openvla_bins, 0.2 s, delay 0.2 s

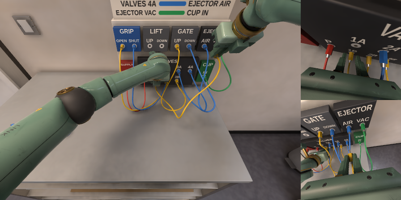R 233 -165 441, -5 16 99, 100 -6 6, 13. L 27 -99 656, -1 10 99, 100 1 1, 28. Base. Head 0 46. Camera 1286, 0 -69 -72

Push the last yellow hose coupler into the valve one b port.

125 127 128 128 129 129 0 128 120 90 128 128 128 65 128 128 128 128 128
